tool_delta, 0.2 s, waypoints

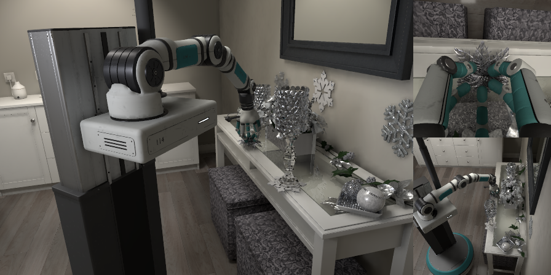R 181 506 1430, 7 99 11, 61 -12 78, 27, tips 0 -27 147, 24 -5 145, 10 15 143, -11 16 143, -31 -3 146. Camera 558, -2 33 94, 100 5 0

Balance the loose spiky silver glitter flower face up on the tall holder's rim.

R500499499500500500485t500506497i494499498m500500500r500500500l512497497
